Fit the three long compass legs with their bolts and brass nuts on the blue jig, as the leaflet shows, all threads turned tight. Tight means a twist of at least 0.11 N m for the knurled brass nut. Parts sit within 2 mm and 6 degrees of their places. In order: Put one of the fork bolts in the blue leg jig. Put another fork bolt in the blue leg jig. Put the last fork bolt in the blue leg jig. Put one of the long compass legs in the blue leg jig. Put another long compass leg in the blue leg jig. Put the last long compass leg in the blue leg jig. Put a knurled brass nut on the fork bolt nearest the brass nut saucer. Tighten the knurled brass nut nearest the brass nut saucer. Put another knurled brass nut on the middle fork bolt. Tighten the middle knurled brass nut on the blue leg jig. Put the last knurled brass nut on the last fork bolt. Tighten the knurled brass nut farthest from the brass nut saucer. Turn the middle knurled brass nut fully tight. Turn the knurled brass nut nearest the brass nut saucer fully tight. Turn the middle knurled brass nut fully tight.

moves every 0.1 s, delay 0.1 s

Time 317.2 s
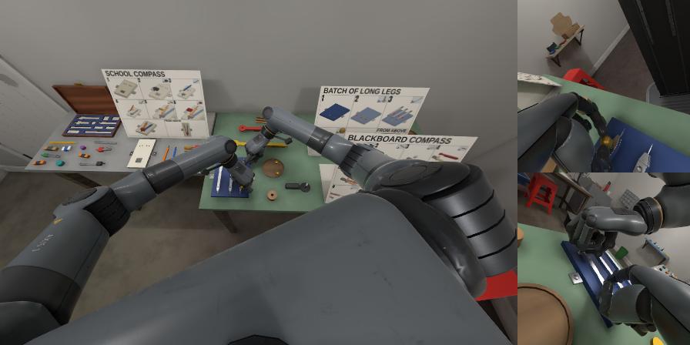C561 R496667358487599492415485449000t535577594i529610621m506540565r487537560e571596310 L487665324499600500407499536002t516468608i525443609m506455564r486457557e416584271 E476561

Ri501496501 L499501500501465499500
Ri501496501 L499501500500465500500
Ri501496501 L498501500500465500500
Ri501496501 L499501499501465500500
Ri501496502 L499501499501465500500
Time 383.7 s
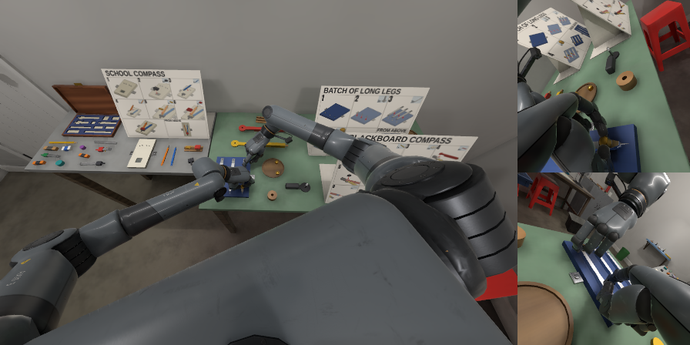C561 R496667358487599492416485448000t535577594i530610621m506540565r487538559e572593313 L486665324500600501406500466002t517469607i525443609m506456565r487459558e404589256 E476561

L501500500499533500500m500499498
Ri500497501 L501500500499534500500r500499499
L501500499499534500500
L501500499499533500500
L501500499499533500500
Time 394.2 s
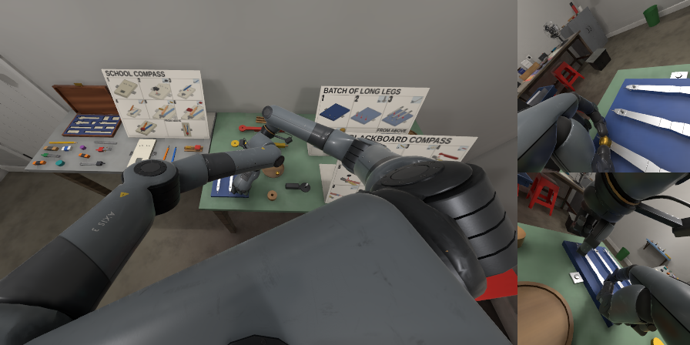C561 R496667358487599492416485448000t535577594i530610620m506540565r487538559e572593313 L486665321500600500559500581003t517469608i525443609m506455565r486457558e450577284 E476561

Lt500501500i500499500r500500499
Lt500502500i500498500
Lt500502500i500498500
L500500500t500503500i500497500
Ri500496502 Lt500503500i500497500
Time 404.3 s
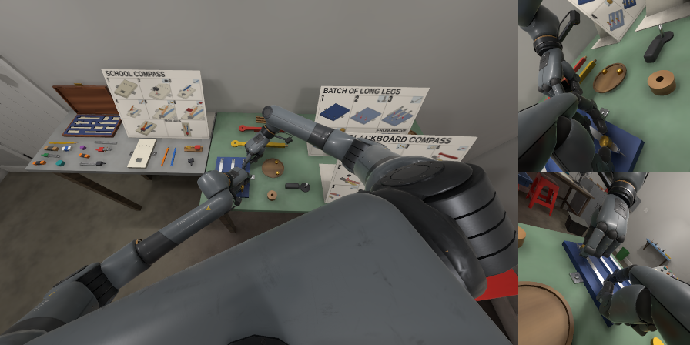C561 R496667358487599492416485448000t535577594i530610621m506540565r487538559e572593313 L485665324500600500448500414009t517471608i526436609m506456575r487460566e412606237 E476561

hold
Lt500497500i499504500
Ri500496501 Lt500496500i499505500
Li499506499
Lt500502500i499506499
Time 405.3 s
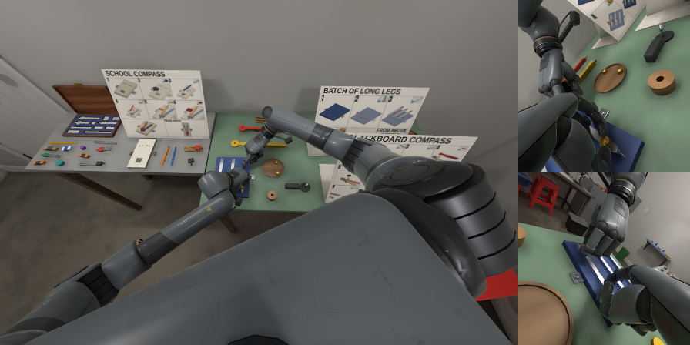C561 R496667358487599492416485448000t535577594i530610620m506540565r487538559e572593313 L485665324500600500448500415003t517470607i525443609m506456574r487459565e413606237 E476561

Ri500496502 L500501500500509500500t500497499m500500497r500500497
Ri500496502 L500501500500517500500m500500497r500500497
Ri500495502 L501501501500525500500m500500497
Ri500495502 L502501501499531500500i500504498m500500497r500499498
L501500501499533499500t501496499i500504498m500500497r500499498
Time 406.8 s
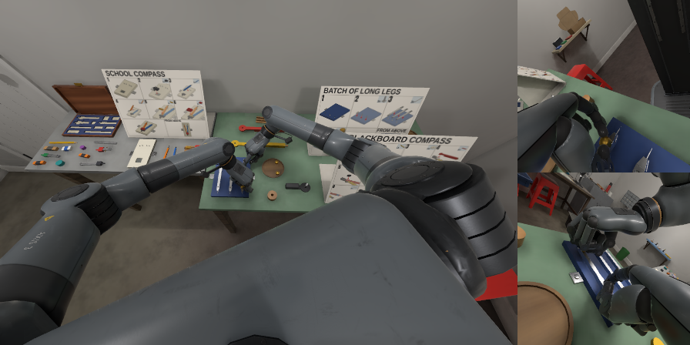C561 R496667358487599492416485448000t535577594i530610620m506540565r487538559e572593313 L487665323500600500412500548003t517469607i525443609m506455564r486457557e417581273 E476561

L501500499499533501500
L501501499499533501500
L501501499500533500500e532493513
L500500499500533500500
L500500499500533501500
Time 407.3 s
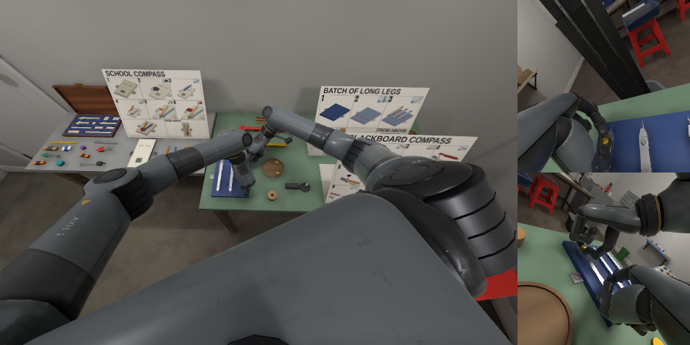C561 R496667358487599492416485448000t535577594i530610621m506540565r487538559e572593313 L487665323501600500462500592003t517469607i525443609m506455564r486457557e436578282 E476561

Ri500496501 L500501499500533501500
L500501499500534501500
Ri500496501 L500501499500534501500
L500501499500533500500e517495503
L500501499500533500500
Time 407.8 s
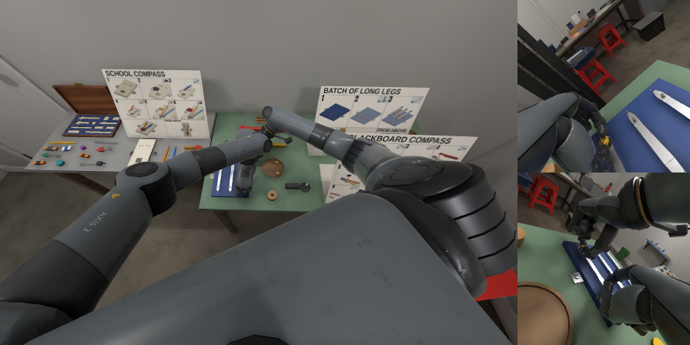C561 R496667358487599492416485448000t535577594i530610620m506540565r487538559e572593313 L486666322500600500517500599003t517469607i525443609m506455564r486457557e447577284 E476561

L500501499500531501500
Ri500496502 L500501500500526501500
Ri500496502 L500501500500519500500e500505498
Ri500496502 L500501500500510500500
hold
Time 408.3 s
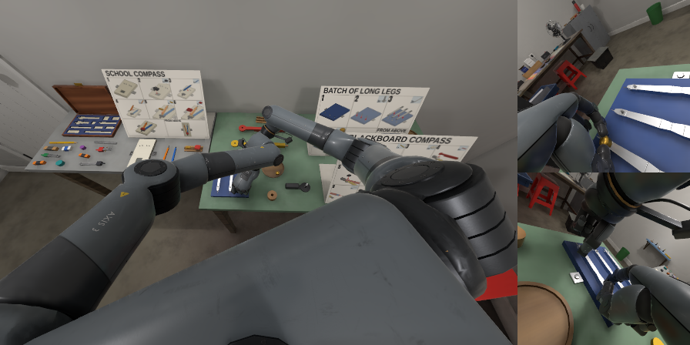C561 R496666358487599492416485448000t535577594i530610621m506540565r487538559e572593313 L486665322500600499559500581003t517469607i525443609m506455564r486457557e449577284 E476561

Ri500496501 L501501500
Ri500496501
Ri500496501 Lt500496499i500504498
Ri500496501 Lt500499500i500501500
Lt500501500i500499500
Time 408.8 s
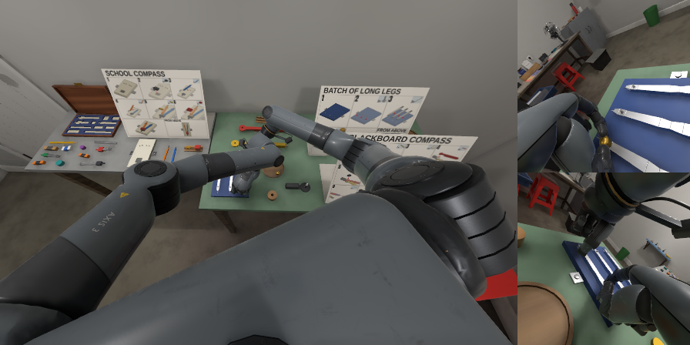C561 R496667358487599492416485448000t535577594i530610620m506540565r487538559e572593313 L486665322500600500559500580003t517469607i525443609m506455564r486457557e450577284 E476561

Lt500502500i500499500
Ri500496502 Lt500502500i500498500
Ri500495502 Lt500503500i500497500
Ri500496502 Lt500503500i500496500
Ri500496502 Lt500501500i500496500m500500502r500501501
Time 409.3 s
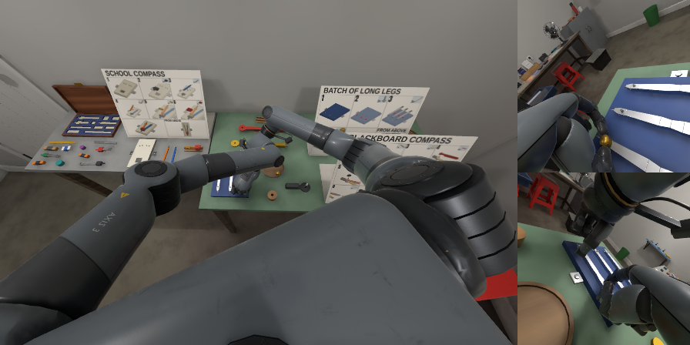C561 R496666358487599492416485448000t535577594i530610621m506540565r487538559e572593313 L486666321500600500559500580008t517472607i525440609m506455564r486457557e450577284 E476561

Ri500496502 L500499501500496500500t500499500m500501505r500501505
L500498501501485500500m500502507r500501505
Ri500496501 L501498501501473500500i500499500m500501507r500501505
Ri500497501 L501499502500460500500m500500506r500501505
Ri500496501 L500500502500451500500r500501504
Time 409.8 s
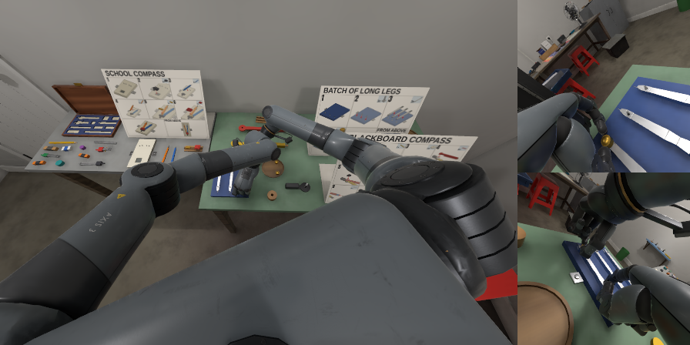C561 R496666358487599492416485448000t535577594i530610621m506540565r487538559e572593313 L487665322500600500525500597009t517472607i525436609m506457573r487459564e448578283 E476561

Ri500496501 L500501502500447500500r500500503e471506494
L500501503500446499500m500500501
L499500503500447499500r500500501
L499500503500447499500e451511480
L499500503500447500500
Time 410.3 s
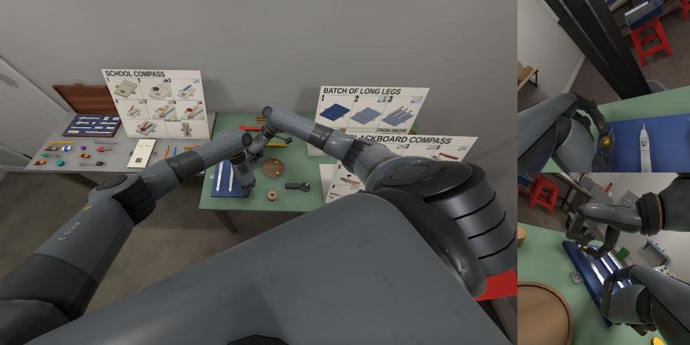C561 R496667358487599492416485448000t535577594i530610620m506540565r487538559e572593313 L487665323499600500433499574009t517472607i526436609m506456575r487460567e428583277 E476561

L498500502501446500500
Ri500496502 L498500502501446499500
L498500501501447499500
Ri500495502 L498500500501448500500
L499500499501449499500
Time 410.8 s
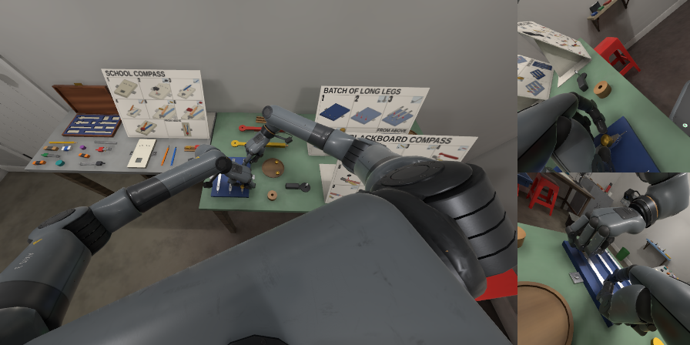C561 R496667358487599492416485448000t535577594i530610621m506540565r487538559e572593313 L486665325499600499400498493009t517471607i526436609m506456575r487460567e410588263 E476561

L500500499502450499500
L500500499502451500500
Ri500496501 L500500499502458500500
Ri500496501 L499501500502468500500
L500501500501482501500
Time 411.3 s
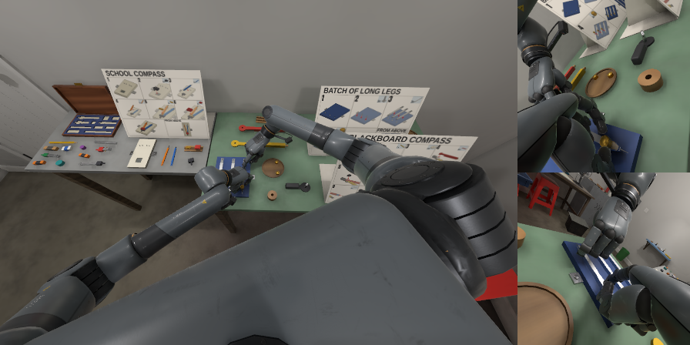C561 R496667358487599492416485448000t535577594i529610621m506540565r487538559e572593313 L485665325501600499443500418009t517471607i526436609m506456575r487460567e413606237 E476561

L500500500501494501500
Ri500496502
Ri500496502
Ri500496502 Lt500498501i500503500
Lt500496501i499505500
Ri500496501 Lt500496500i499505500
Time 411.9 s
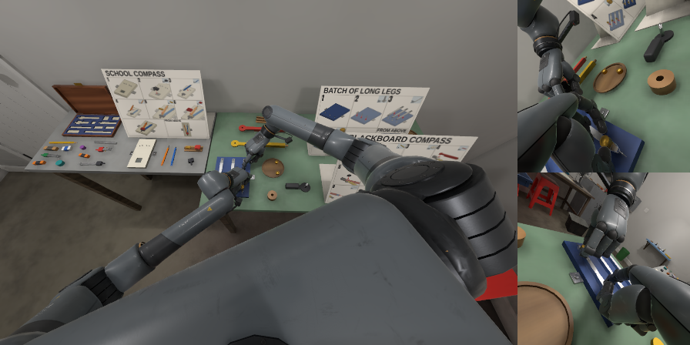C561 R496667358487599492416485448000t535577594i530610621m506540565r487538559e572593313 L485665324500600500448500415008t517471607i525437609m506456575r487460567e414607235 E476561

Ri500496501 Li499505500
Ri500496501 Lt500503500i499505500
Lt500501499i500501499
Ri500496502 Lt501497498i500503497m500500499r500500499
Ri500496502 Lt501495498i500503497m500500497r500500497
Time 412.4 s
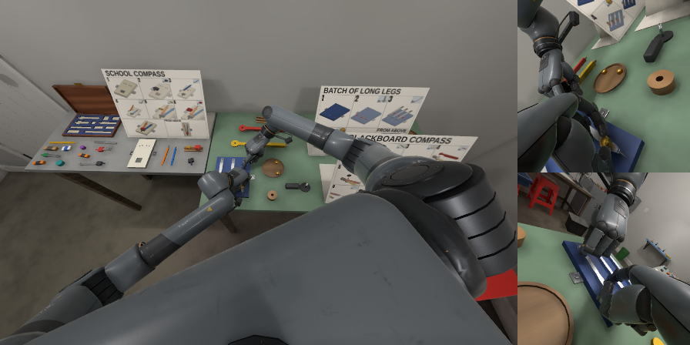C561 R496667358487599492416485448000t535577594i530610620m506540565r487538559e572593313 L485665324500600500448500415004t517470608i525442609m506456575r487460567e414607235 E476561

Ri500496502 L500500500500501500500t501498499i500502499
L500500500500507500500t500497500i500503499m500500497r500500497
Ri500496501 L500501501500515500500m500500497r500500497
Ri500497501 L501501501500524500500m500500497r500500497
Ri500496501 L502501501499530499500t501497499i500504498m500500497r500500497
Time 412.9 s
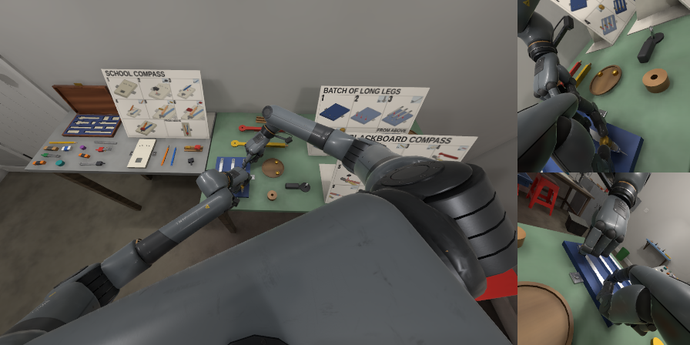C561 R496667358487599492416485448000t535577594i530610621m506540565r487538559e572593313 L485665324500600501435500424003t517469607i525443609m506456570r487460562e409602241 E476561

Ri500496501 L502500501499532499500t501496498m500500497
Ri500496501 L501500501499533500500t501495498i500505498m500500497r500499498e491470536
L501500500499533500500m500500497r500499498
L501500500499533500500t501494498i500506497r500499498
Ri500496502 L501501500499533500500m500499498r500499498
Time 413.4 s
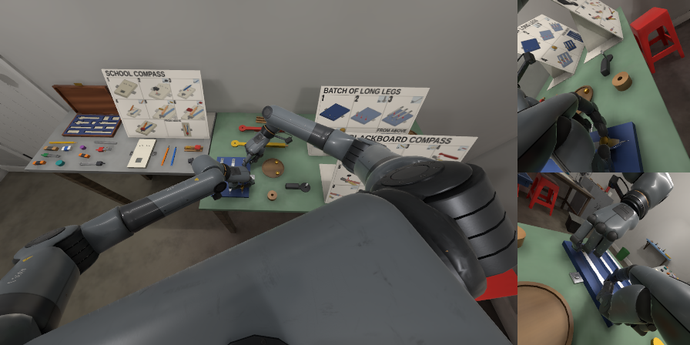C561 R496667358487599492416485448000t535577594i530610620m506540565r487538559e572593313 L486665324499600500403499474002t517468607i525443609m506456565r487459558e406588259 E476561

Ri500496502 L502501499499534499500t501493498i500507496
Ri500496502 L502500499499534499500r500499499
L501500499499533500500
Ri500496501 L501500499499533500500
Ri500496501 L501500499499533500500
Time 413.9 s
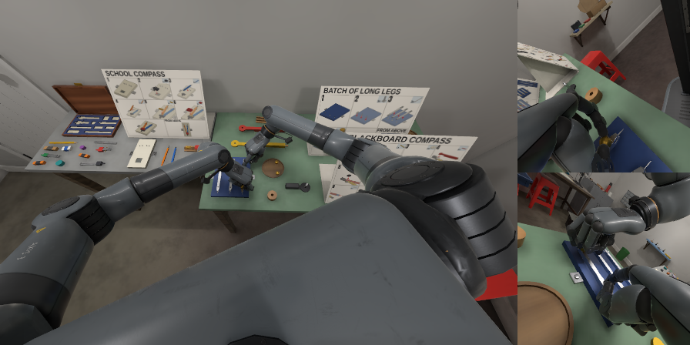C561 R496667358487599492416485448000t535577594i530610621m506540565r487538559e572593313 L487665324500600500406500535002t517468607i525443609m506455564r486457557e416584271 E476561

Ri500496501 L501500499499533500500
L501501499500533500500
Ri500496502 L501501499500533500500
Ri500496502 L501500498500533501500
Ri500496502 L500500499500533501500
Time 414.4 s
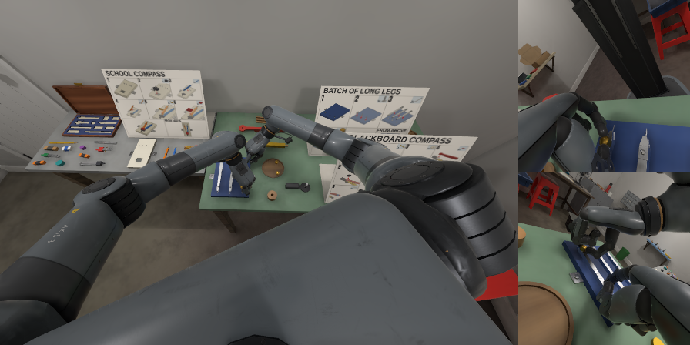C561 R496667358487599492416485448000t535577594i530610621m506540565r487538559e572593313 L487665323501600500444500583002t517468607i525443609m506455564r486457557e432581280 E476561

Ri500496501 L500501499500533501500e531492511
Ri500496501 L500501499500533501500
Ri500496501 L500501499500533501500
L500501499500533500500
Ri500496502 L500501499500533500500
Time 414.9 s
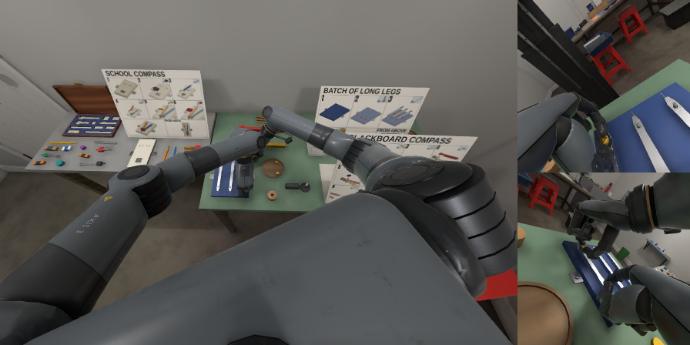C561 R496667358487599492416485448000t535577594i530610620m506540565r487538559e572593313 L487666322500600500502500600002t517468607i525443609m506455564r486457557e446579283 E476561

Ri500496502 L500501499500533501500
Ri500496502 L500501499501532501500e509494503
Ri500496501 L500501500501527500500
Ri500496501 L500501500500520500500
Ri500496501 L500501500500511500500
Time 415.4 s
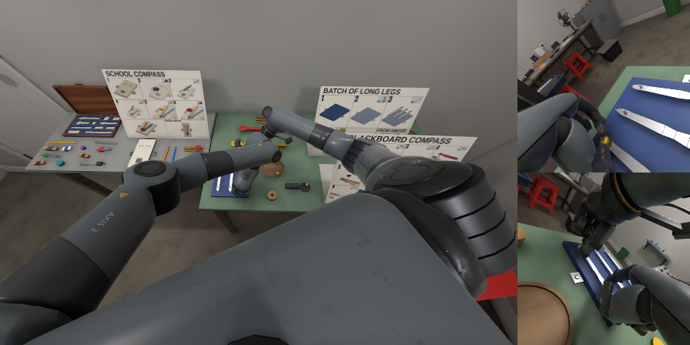C561 R496667358487599492416485448000t535577594i530610621m506540565r487538559e572593313 L486666322500600500554500584002t517468607i525443609m506455564r486457557e450577284 E476561

Ri500496501
Ri500496501
Ri500496502
Ri500496502 Lt500495498i499506497
Ri500496502 Lt500498499i500502499
Lt500501500i500499500
Ri500496501 Lt500501500
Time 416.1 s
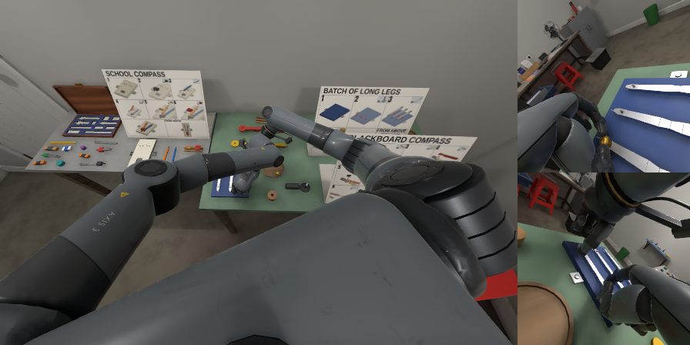C561 R496667358487599492416485448000t535577594i530610621m506540565r487538559e572593313 L486666322500600500559500581003t517468607i525442609m506455564r486457557e450577285 E476561

Ri500496501 Lt500502500i500498500
Ri500496501 L500500500t500503500i500498500
Ri500496502 Lt500504500i500496500
Ri500496502 Lt500502500
L500500501500498501500t501500500i500497500m500501505r500502504
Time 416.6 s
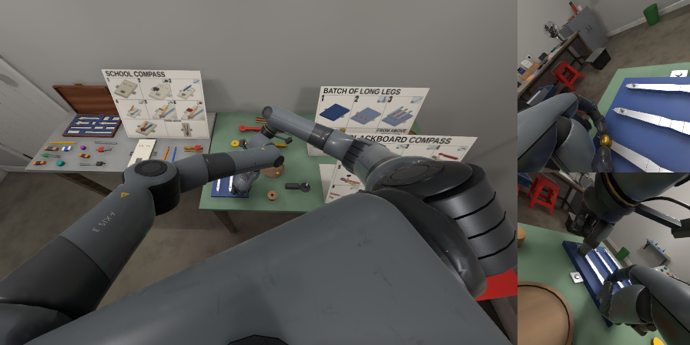C561 R496667358487599492416485448000t535577594i530610621m506540565r487538559e572593313 L486666321500600500559500581009t517472607i525438609m506455564r486457557e450577284 E476561

L500499501500488501500t500499500m500501507r500502506
Ri500495501 L501498501500475500500m500501507r500502507
Ri500495501 L500499501500462500500m500500506r500501506
Ri500495501 L500500501500452500500r500500504e482504498
Ri500495502 L500500502500448500500
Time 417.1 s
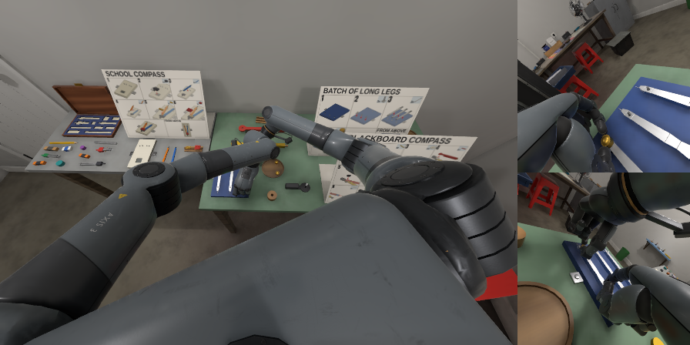C561 R496667358487599492416485448000t535577594i530610620m506540565r487538559e572593313 L487665322499600500519500598008t517471607i525436609m506457573r487460565e446578283 E476561

Ri500495502 L501500503500447499500m500500501
Ri500495502 L500500503500447499500m500500501e454509488
Ri500495502 L499500503500447500500
Ri500495502 L498500503501446500500
Ri500495502 L498500502501446499500e450508471
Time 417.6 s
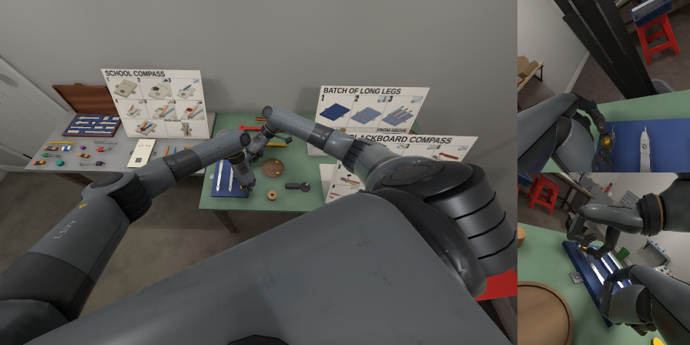C561 R496666358487599492416485448000t535577594i530610620m506540565r487538559e572593313 L487665323499600500436500577009t517471607i525436609m506456575r487460566e429581279 E476561

Ri500495502 L498500501501447499500
Ri500495502 L498501501501448500500
Ri500496502 L498501501501450500500
Ri500496502 L499500500501452499500
Ri500496502 L500500499502454499500e489527457
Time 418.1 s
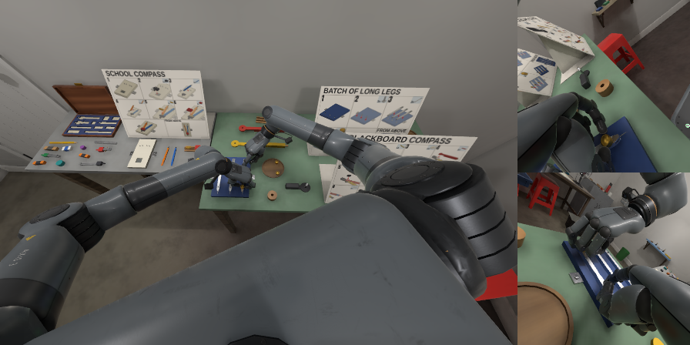C561 R496667358487599492416485448000t535577594i530610621m506540565r487538559e572593313 L485665325498600499402498480009t517471607i525436609m506456575r487460566e405587259 E476561

Ri500497501 L500500498502454499500
Ri500497501 L499500499502457500500
Ri500497501 L499501499502464500500
Ri500497501 L500501499501474500500
Ri500497501 L500501500501487501500
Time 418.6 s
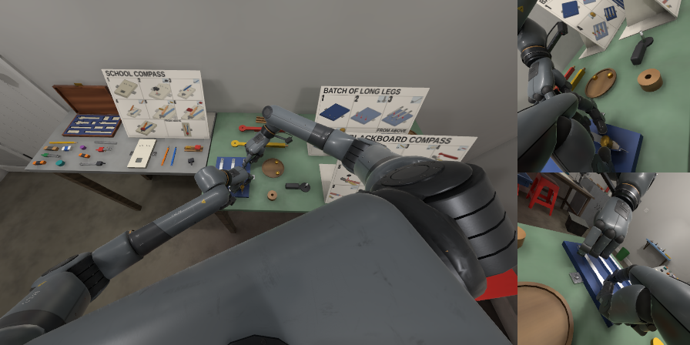C561 R496667358487599492416485448000t535577594i530610621m506540565r487538559e572593313 L485665325501600499439500421009t517471607i525436609m506456575r487460566e410603240 E476561

Ri500497501
Ri500497501
Ri500496501
Ri500496501 Lt500496501i499505500
Ri500496501
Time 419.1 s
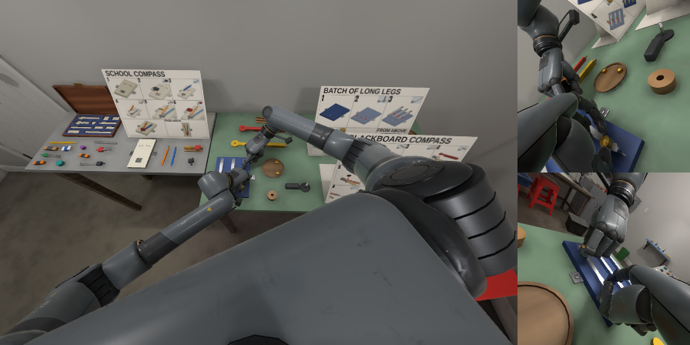C561 R496667358487599492416485448000t535577594i530610621m506540565r487538559e572593313 L485665324500600500448500415008t517471607i525436609m506456575r487460566e413606237 E476561

Ri500496501 Lt500496500i499505500
Ri500496501 Lt500502500i499505500
Ri500496501 Li500501499
Ri500495502 Lt501499498i500502498m500500499
Ri500495502 L500500500t501495498i500504497m500500497r500500497
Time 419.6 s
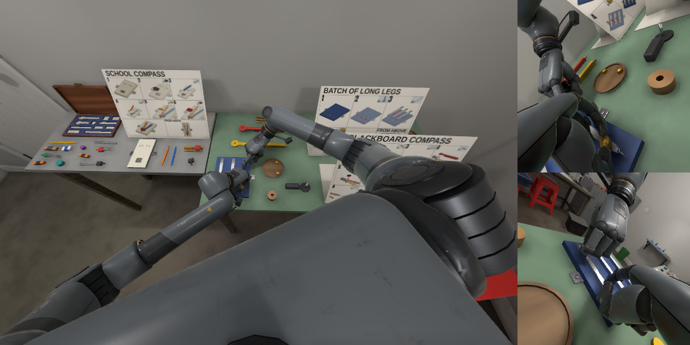C561 R496667358487599492416485448000t535577594i530610620m506540565r487538559e572593313 L485665324500600500448500415005t517471608i525442609m506456575r487460566e413606237 E476561

Ri500494502 Lt501497499i500502499
Ri500495502 L500500500500503500500i500503499m500500497r500500497
Ri500495502 L501500500500510500500m500500497r500500497
Ri500495502 L501500500500519500500t500497500m500500497
Ri500496502 L501500501499527499500t500497499m500500497r500499497
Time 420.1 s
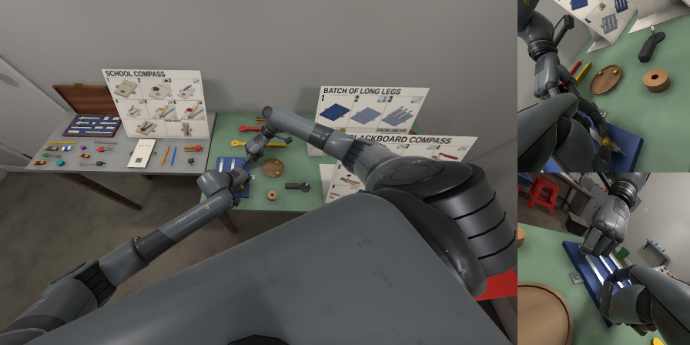C561 R496667358487599492416485448000t535577594i529610620m506540565r487538559e572593313 L485665324500600500439500420003t517469607i525443609m506456570r487459562e411604238 E476561

Ri500496502 L501500501499531499500t500496499i499504499m500500497
Ri500496502 L501500501500533500500i500504498r500499498
Ri500496502 L502500500500533500500t501495498i500505497m500500498r500499498
Ri500496501 L501500500499533500500t501494498m500499498r500499498
Ri500497501 L501500500499533500500i499506497m500499498r500499498e510480531
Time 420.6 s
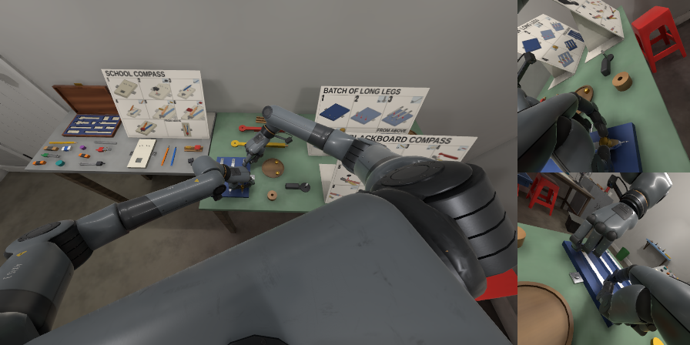C561 R496667358487599492416485448000t535577594i530610621m506540565r487538559e572593313 L486665324499600501404500473003t517469607i525443609m506456566r487458558e404585260 E476561

Ri500497501 L501500500499533500500t501493498m500499498
Ri500496501 L502500500499533499500
Ri500495501 L502500500499534499500m500500499
Ri500495501 L501500499499534500500
Ri500496501 L501500499499533500500
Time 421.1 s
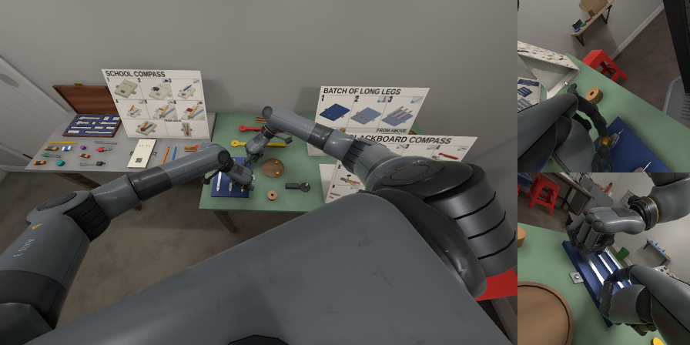C561 R496667358487599492416485448000t535577594i529610620m506540565r487538559e572593313 L487666324500600501406500534003t517468607i525443609m506455564r486457557e414582271 E476561

Ri500495502 L502500499499533500500
Ri500495502 L501500499499533501500
Ri500494502 L501500499499533501500
Ri500495502 L501500499500533500500
Ri500495502 L501501499500533500500e532493513
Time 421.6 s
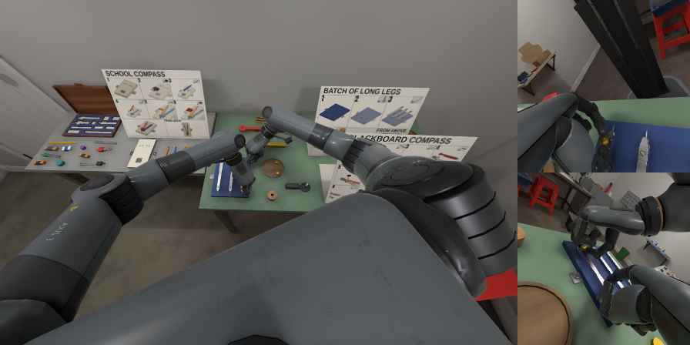C561 R496667358487599492416485448000t535577594i529609620m506540565r487538559e572593313 L487666323500600500438500578002t517468607i525443609m506455564r486457557e427581279 E476561

Ri500495502 L501501499500533501500
Ri500496502 L501500499500533501500
Ri500496502 L500500499500533501500
Ri500496502 L500501499500533501500i499507496
Ri500496502 L500501499500533501500
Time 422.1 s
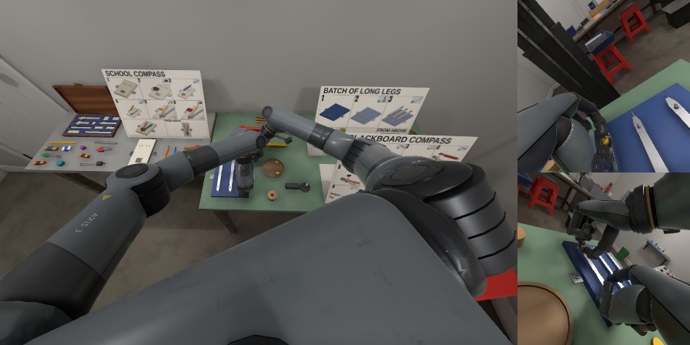C561 R496667358487599492416485448000t535577594i530610621m506540565r487538559e572593313 L487666322501600500500500600002t517468607i525443609m506455564r486457557e445578284 E476561

Ri500496501 L500501499500533501500e517495503
Ri500497501 L500501499500534501500
Ri500497501 L500501499500531500500
Ri500496501 L500500499500525500500
Ri500496501 L500501500500517500500
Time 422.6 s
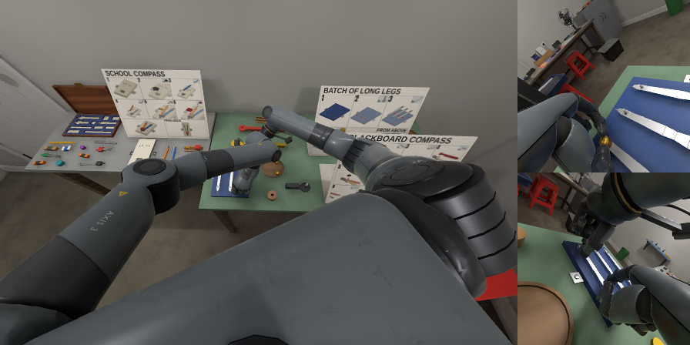C561 R496666358487599492416485448000t535577594i530610621m506540565r487538559e572593313 L486665322500600500554500584002t517468608i525443609m506455564r486457557e449576285 E476561

Ri500496501 L500501500
Ri500496501
Ri500496501
Ri500496502
Ri500495502 Lt501497499i500504498
Ri500496502 Lt500499500i500501500
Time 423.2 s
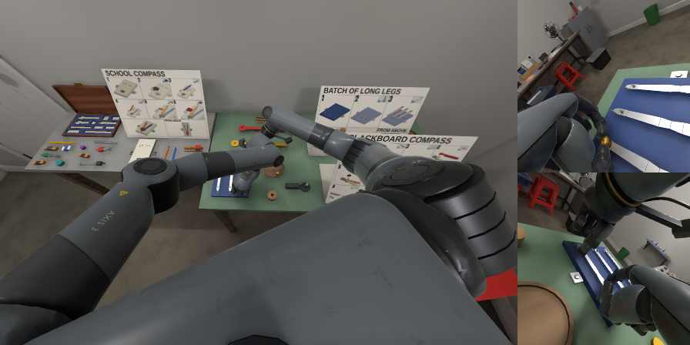C561 R496667358487599492416485448000t535577594i530610621m506540565r487538559e572593313 L486665322500600500559500581003t517468608i525443609m506455564r486457557e450576285 E476561

Ri500496502 Lt500501500i500499500
Ri500496501 Lt500502500i500498500
Ri500496501 Lt500502500i500498500
Ri500496501 Lt500503500i500497500
Ri500496502 L500500500t500503500i500496500
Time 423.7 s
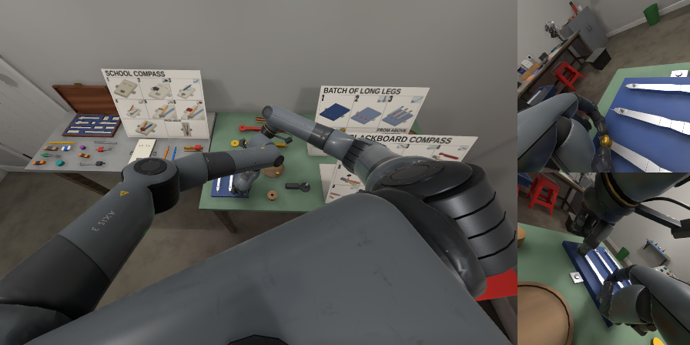C561 R496667358487599492416485448000t535577594i530610620m506540565r487538559e572593313 L486666321500600500559500581006t517470608i525440609m506455564r486457557e450576285 E476561

Ri500496502 Lt500501500i500496500m500501502r500501502
Ri500496502 Lm500500506r500501505
Ri500496501 Lm500501507r500501505
Ri500496501 L500500501500495500500m500501507r500501505
Ri500496501 L500499501500483500500m500500505r500501505
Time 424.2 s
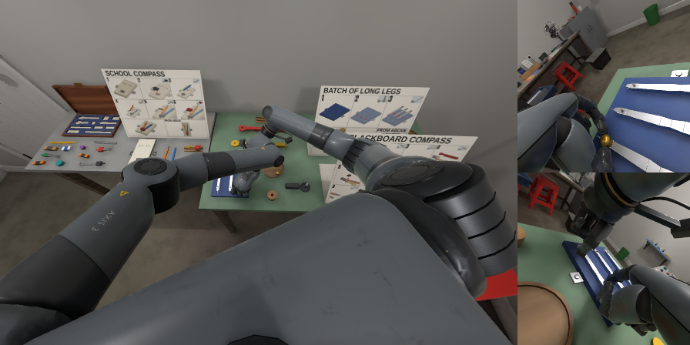C561 R496667358487599492416485448000t535577594i530610621m506540565r487538559e572593313 L486666322500600500557500582009t517472608i525436609m506457571r487459562e450576285 E476561

Ri500496501 L501498501500470500500t500499500r500501504
Ri500496502 L501499502500457500500m500500502
Ri500496502 L501500502500450500500m500500501
Ri500495502 L500500502500447500500m500500501
Ri500495502 L499500503500447500500e459507490
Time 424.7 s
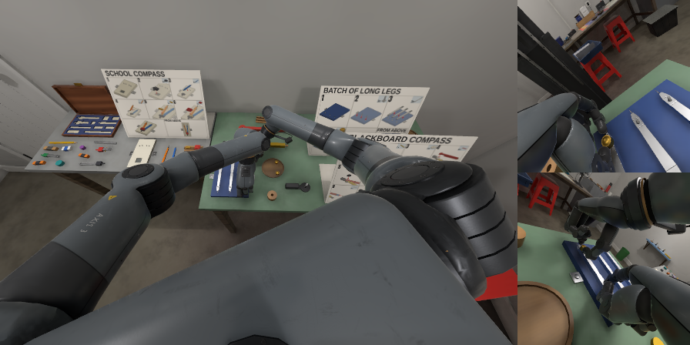C561 R496667358487599492416485448000t535577594i530610621m506540565r487538559e572593313 L487665322499600500482500598008t517471608i525436609m506456575r487460566e441579282 E476561

Ri500495501 L499500503500447500500
Ri500495501 L499500503500447499500
Ri500496501 L499500502501446499500e449509474
Ri500496502 L498500502501446499500
Ri500495502 L498500501501447499500
